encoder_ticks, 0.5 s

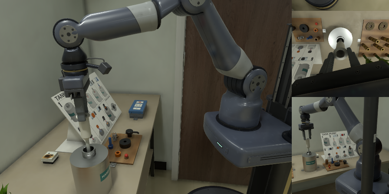R joints -10 48 52 0 81 10, 627 96 288, 0 0 -100, 0 100 0, 38. Torso joints 525. Base. Camera 507 616 532, -12 -92 -37, -99 14 -2
1939,2589,2639,2046,2966,2158,38,525,0,0,2048

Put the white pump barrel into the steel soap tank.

1939,2606,2678,2047,2910,2157,36,525,0,0,2048
